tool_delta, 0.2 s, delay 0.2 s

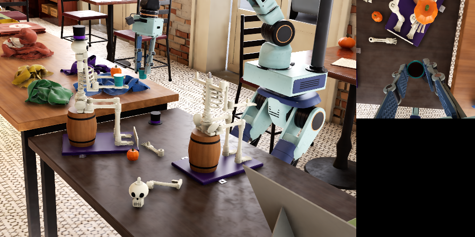R -108 479 1767, -9 99 -9, -82 -2 57, 33. Base. Camera 741, 2 36 93, 100 -4 0

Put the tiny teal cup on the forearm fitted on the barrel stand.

R499392461503500472496
